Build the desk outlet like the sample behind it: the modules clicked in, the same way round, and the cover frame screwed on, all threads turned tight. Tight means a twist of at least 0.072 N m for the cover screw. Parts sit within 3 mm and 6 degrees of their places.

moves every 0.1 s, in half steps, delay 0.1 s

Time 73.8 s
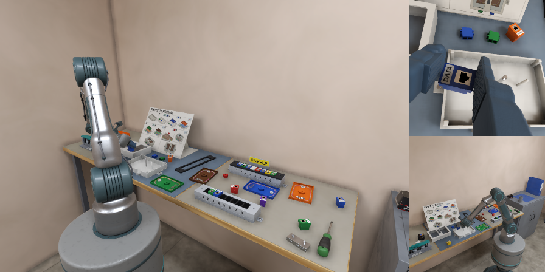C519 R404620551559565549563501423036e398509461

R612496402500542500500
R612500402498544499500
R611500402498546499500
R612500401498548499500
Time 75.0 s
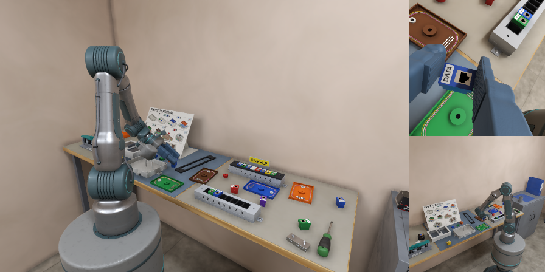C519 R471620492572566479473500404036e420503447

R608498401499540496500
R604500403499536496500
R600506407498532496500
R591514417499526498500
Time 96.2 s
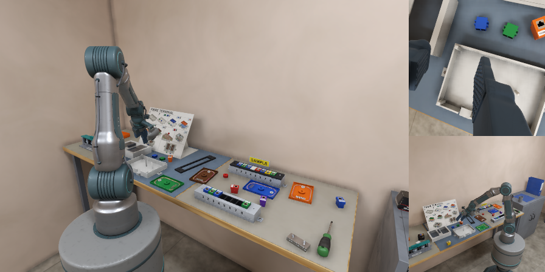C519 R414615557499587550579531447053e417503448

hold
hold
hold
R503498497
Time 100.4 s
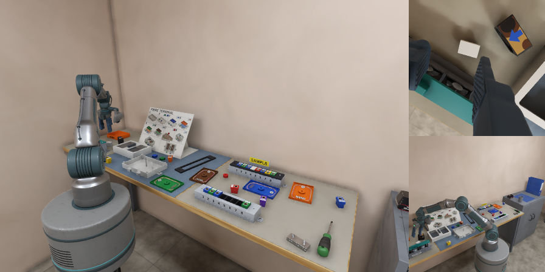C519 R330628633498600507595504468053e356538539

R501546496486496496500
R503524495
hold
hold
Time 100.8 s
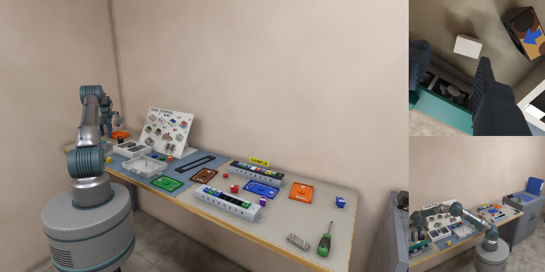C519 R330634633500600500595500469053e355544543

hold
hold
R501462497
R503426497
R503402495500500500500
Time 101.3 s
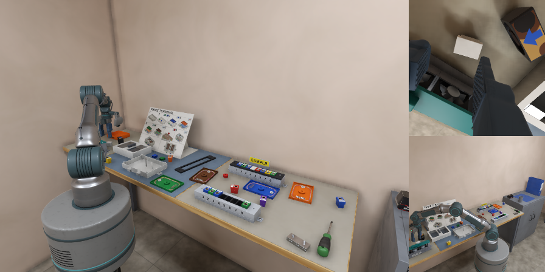C519 R330630633500600501595501469053e355542542

R503406495
R501408497
R501416497
R501444496
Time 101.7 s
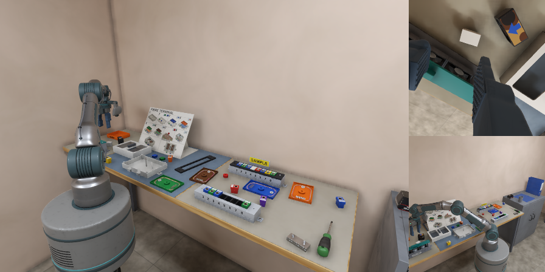C519 R330611633500600500595500469053e356540540

hold
hold
hold
R504514499
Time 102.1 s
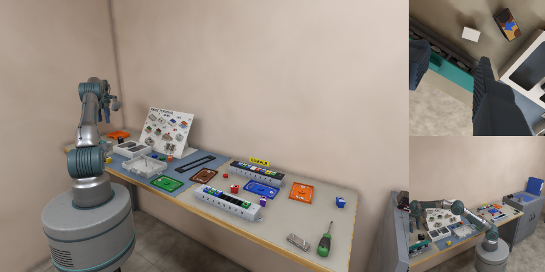C519 R330607633500600500595500469053e356540540

R506534498
R508562499
R509580501500502500500
R507590502
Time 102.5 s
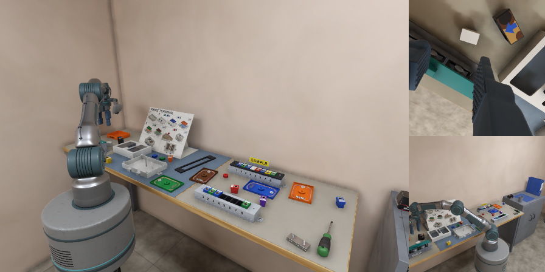C519 R331616633500600500595500469053e356541542

R505588503
R504570499
R503548497
R501522497
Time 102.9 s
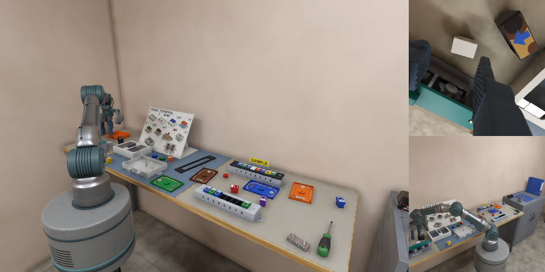C519 R332634634500600500595500468053e356545544

R501504497
hold
hold
hold
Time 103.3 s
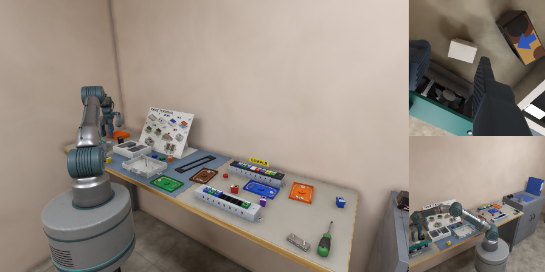C519 R332635634500600500595500468053e356545544

hold
R501462497
R501426496
R501404496
R501408496
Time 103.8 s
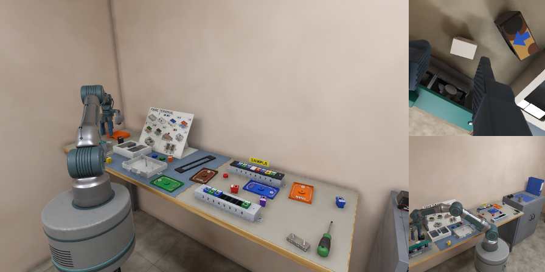C519 R332623633500600500595500468053e356542542

R501408497
R503414497
R503444495
hold
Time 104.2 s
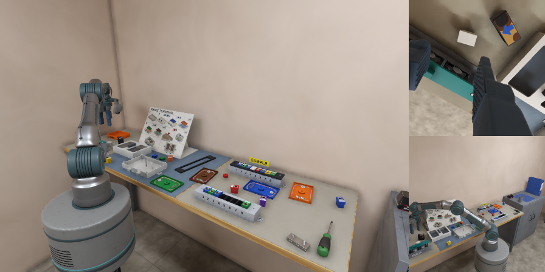C519 R332607634500600500595500468053e356540541

hold
hold
R501514497
R501534497
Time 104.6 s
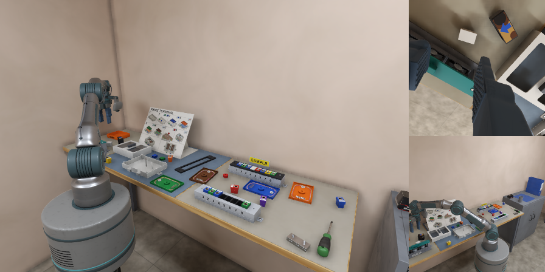C519 R332608634500600500595500468053e356541541

R501560497
R499576498
R501588496
R501586497
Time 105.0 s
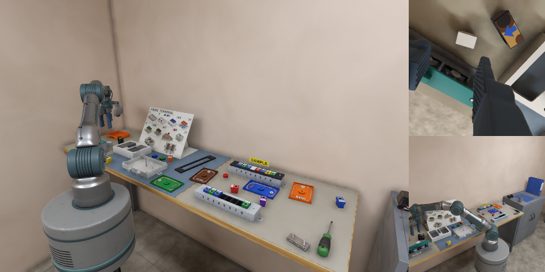C519 R332621634500600500595500468053e356543543

R501568497
R501546497
R501522496
hold
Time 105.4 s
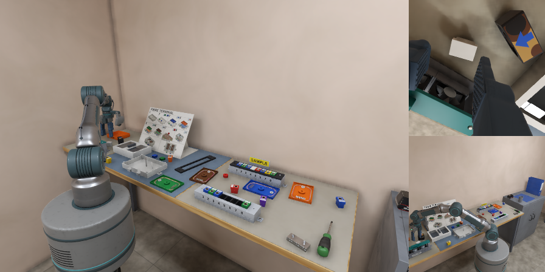C519 R332635634500600500595500468053e356545544

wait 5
R501496497
hold
hold
R501496497
hold
R501504497
R501518497
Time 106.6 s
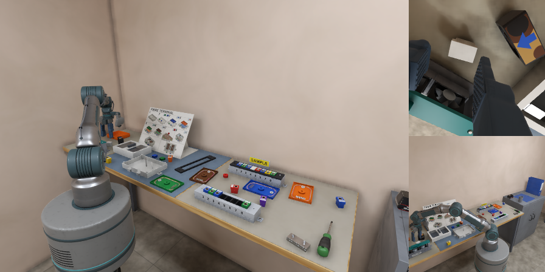C519 R332635634500600500595500468053e356545544

R502534499
R502548499
R501548497
R499536498
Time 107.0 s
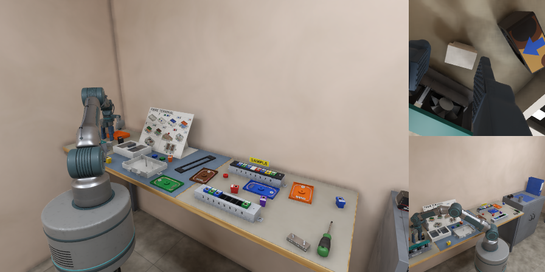C519 R332645634500600500595500468053e355548546

R499518498500500500491
R497506499
R496498499
hold
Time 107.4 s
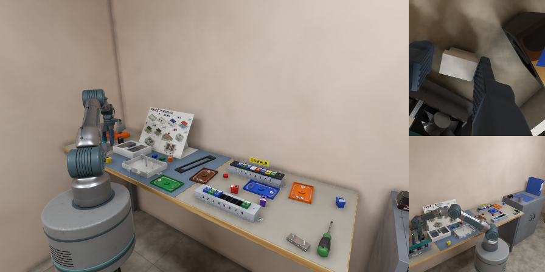C519 R331647634500600499595500468044e354550547

hold
R501496497502500499460
R501496497502500499460
R501496497500500500490
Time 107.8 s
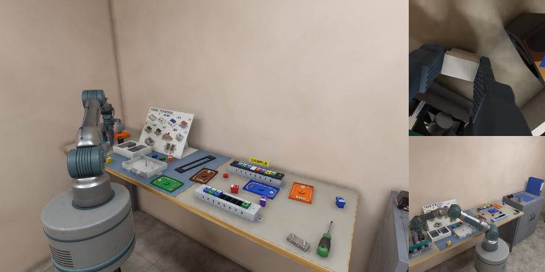C519 R331647634500600500595500468037e354550547

R501496497500500500490
R501496497500500500490
R501496496
hold
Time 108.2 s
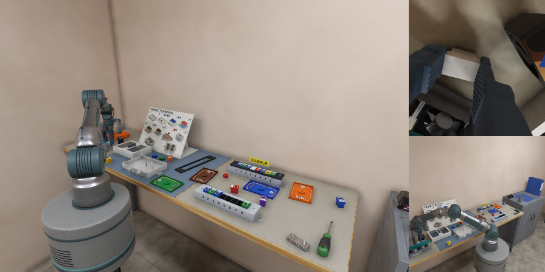C519 R331647634500600500595500468036e354550547

hold
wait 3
R503468497
R505440496
R511412490501502502500
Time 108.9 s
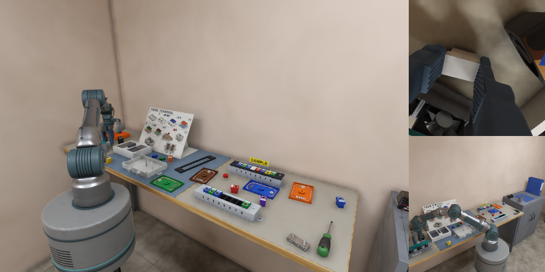C519 R331644634500600500595500468036e355547546

R523408482503506501500
R546410468505510503500
R568422453509514501500
R592444438514518503500
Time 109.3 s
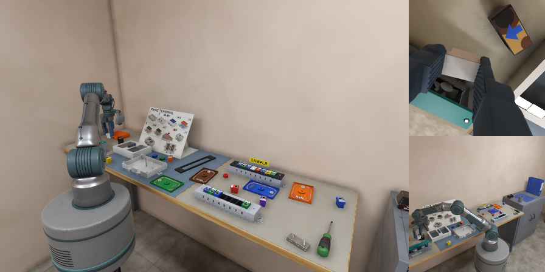C519 R337626630499600503593502464036e361533536

R603466430519520503500
R611484426523522503500
R613492426526522503500
R613496424526524502500
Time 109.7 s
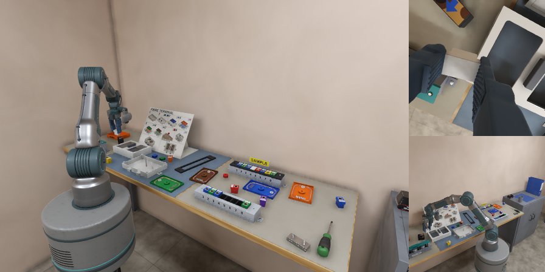C519 R359620616498598518587511451036e372515515

R615496423526526500500
R614496425524528500500
R616496424524528499500
R615498422523530499500
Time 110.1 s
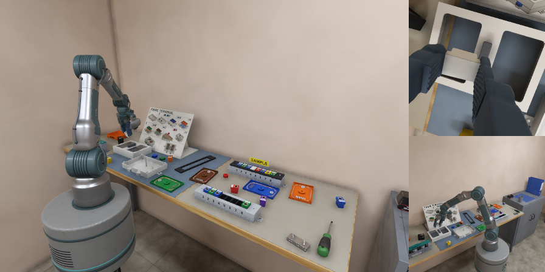C519 R382620601501593536576523439036e379505496

R614498420518530499500
R612498418513532498500
R613498416510532497500
R611498414504534498500
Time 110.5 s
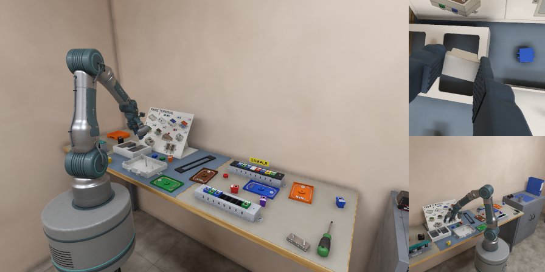C519 R408620583512587548560532427036e382502481

R611498411500534500500
R609498406496534498500
R607498404496534498500
R607498402496536499500
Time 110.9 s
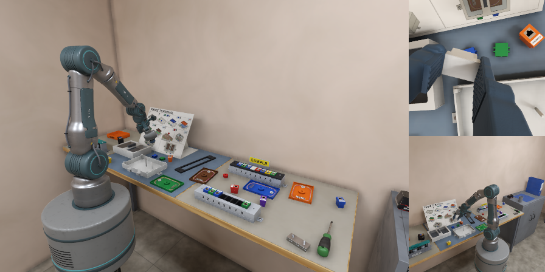C519 R429620564522587544541533415036e382500472

R605500402496536499500
R602498398496536499500
R599498395496536497500
R599498392496536499500
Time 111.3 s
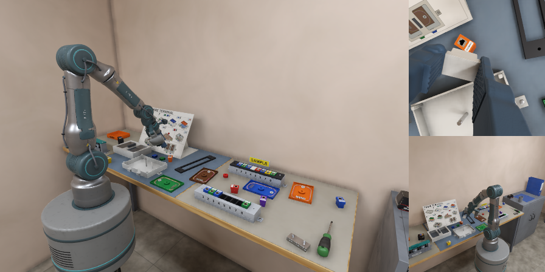C519 R447620547531587538521532408036e381500467

R595498390494534500500
R595498388490534504500
R590498385488534509500
R587500385485534514500
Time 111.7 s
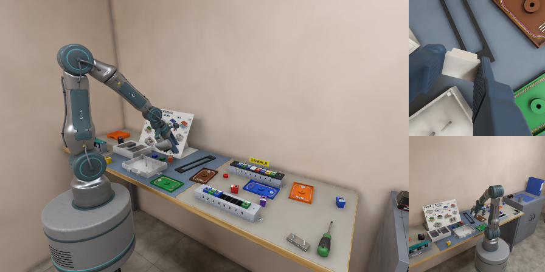C519 R466620525537589526498529404036e384500467

R583500382484532517500
R582500381486530519500
R579498381487530524500
R576498383488528524500
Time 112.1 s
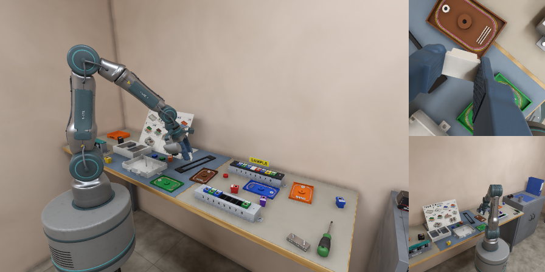C519 R483620501529595512475520405036e394501468

R576498384490526525500
R575498384491526525500
R574500386493524525500
R573504390495522521500
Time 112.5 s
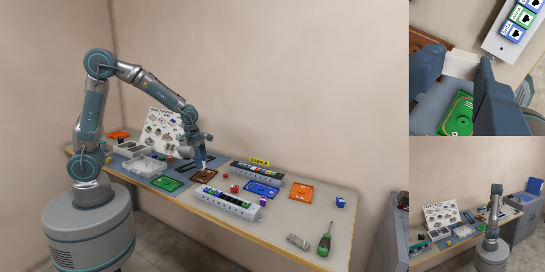C519 R500620475511599502453507412036e412506466

R569508397496518518500
R562518408498516513500
R552532422498512508500
R535546445498508504500
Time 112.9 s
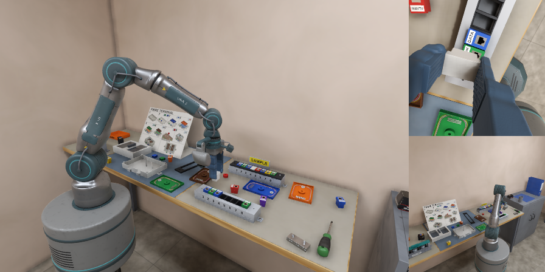C519 R512623458501600501443501418036e429514460

R520552469498506501500
R506536488
hold
hold
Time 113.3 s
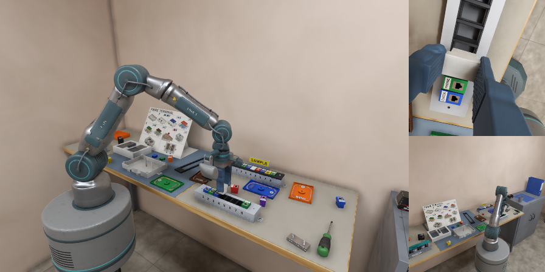C519 R516632452500600500440500420036e435518458

hold
R500498500
hold
hold
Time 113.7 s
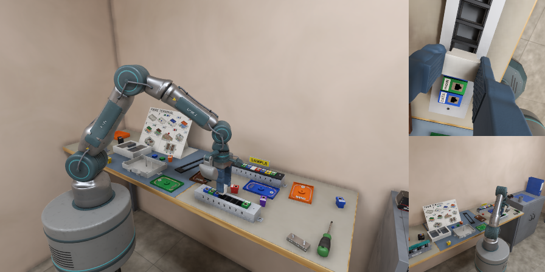C519 R516632452500600500440500420036e435518458

R496498501
hold
hold
hold
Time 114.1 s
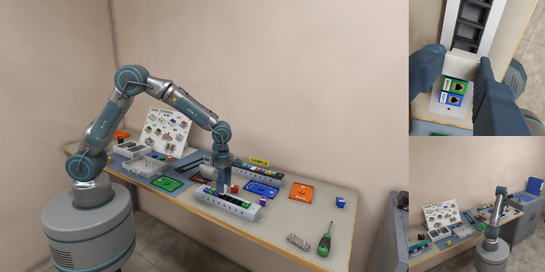C519 R516632453500600500440500420036e435518459

R500502500
R501506502
R500512500
R497514500
R497518500
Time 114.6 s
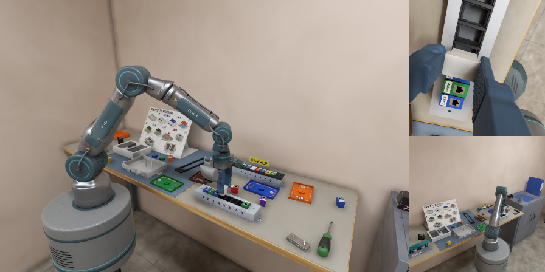C519 R516634453500600500440500420036e436519459

R497518500
R497514500
R499510498
R497506500
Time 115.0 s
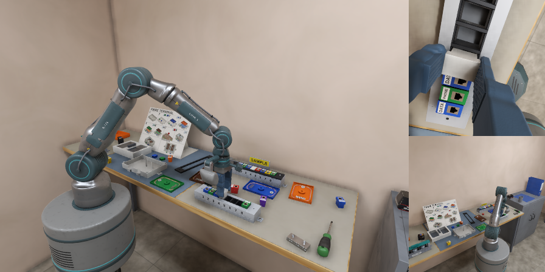C519 R516638453500600500440500420036e438520458

R497504500
hold
hold
R496500498500498500511
hold
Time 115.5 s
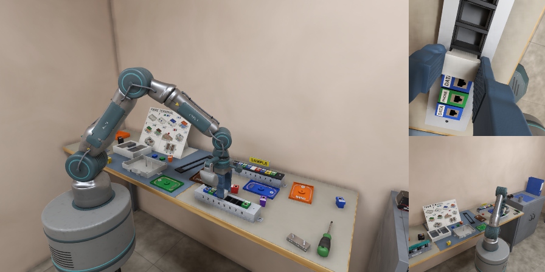C519 R516639453500600500441500419036e438520458

hold
hold
hold
R497500500
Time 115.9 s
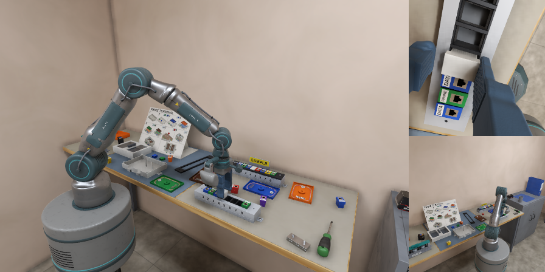C519 R516639453500600500441500419047e438520458

R499490498
R498474497500502500500
R500466497500502500505
R507470500
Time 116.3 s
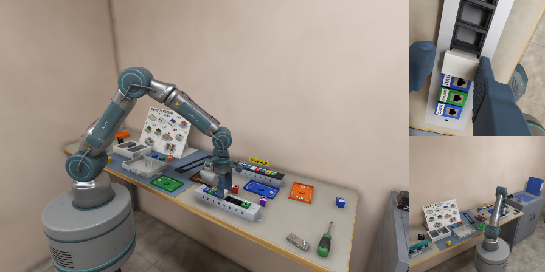C519 R516636453500600500440500420047e436519458

R516484508
R521494522
R519504526
R510516517
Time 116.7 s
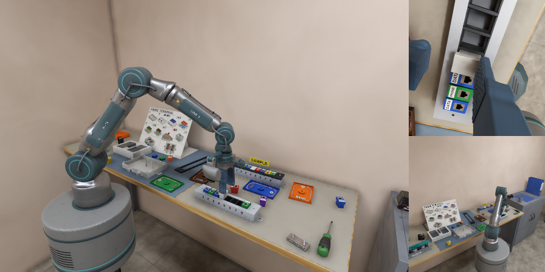C519 R521634456500600500440500420052e439520460

R501524504
R497526500
R497524500
R497522500
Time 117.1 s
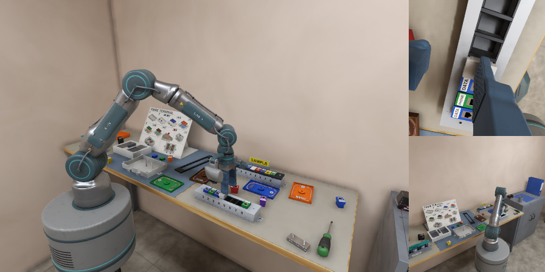C519 R521638457500600500440500420052e441522460

R497522500
R497520500
R497518500
R497520500
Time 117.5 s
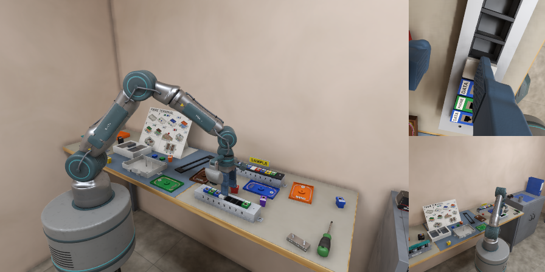C519 R521639457500600500440500420052e442523460

R497524500
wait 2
R497500500
R497476500502504499500
R498460501504530499500
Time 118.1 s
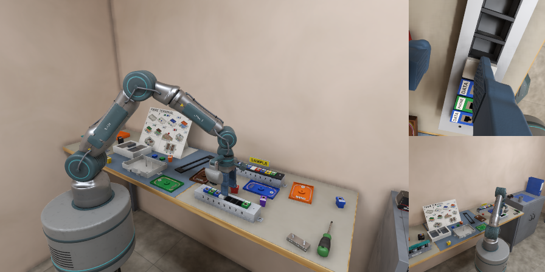C519 R522638457499600500440500420052e441522460

R494452502510560500500
R498460504513580502500
R503466508514588505500
R509472515515592507500
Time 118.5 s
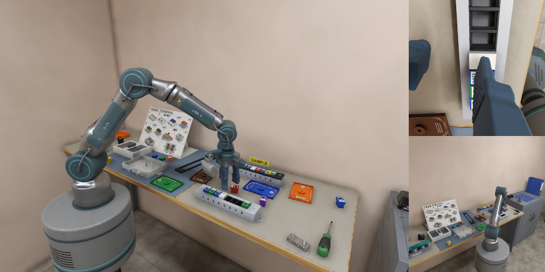C519 R522631458500600506412503453052e438520459

R510476517514592508500
R510482517515590512500
R513486517515590513500
R514490519515590515500
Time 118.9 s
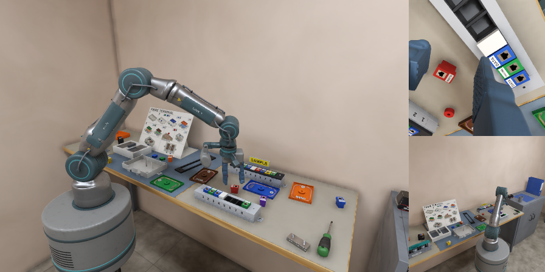C519 R525626462500598517403496524052e439521458

R512492522517590516500
R511492519516590517500
R512492518516590521500
R512492519518588522500
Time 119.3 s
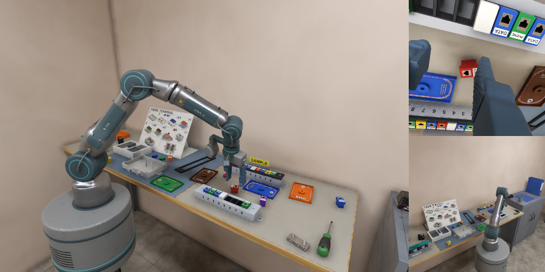C519 R528625466502596527438480576052e440522457

R514496518518588523500
R513496518517588524500
R513496519518586527500
R511496518520586529500
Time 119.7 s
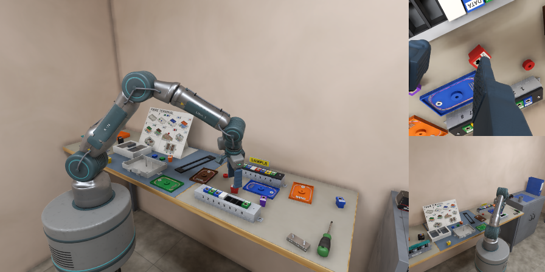C519 R531625470505593536499464593052e442523456

R512496518520586530500
R513496520519584531500
R513498521521582533500
R514500520522582536500
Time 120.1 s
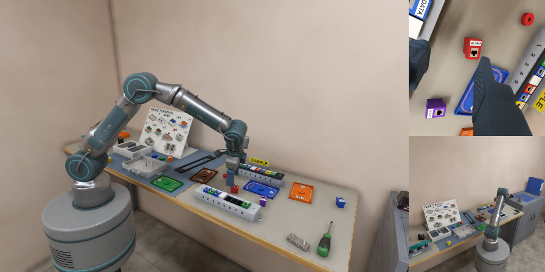C519 R534625474508590544552459575052e444525455

R515500519523582537500
R516502520523582539500
R516504522525580540500
R516510525525578541500
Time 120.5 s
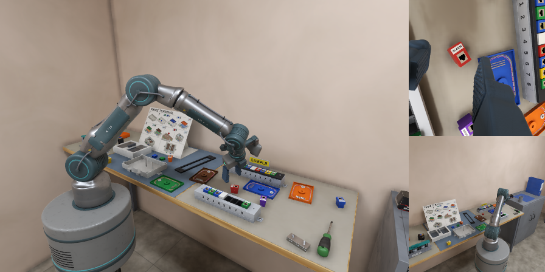C519 R537626478512584552593472524052e446527454

R516516522526574541500
R512526516521556534500
R506530508515536522500
R500520502506518509500
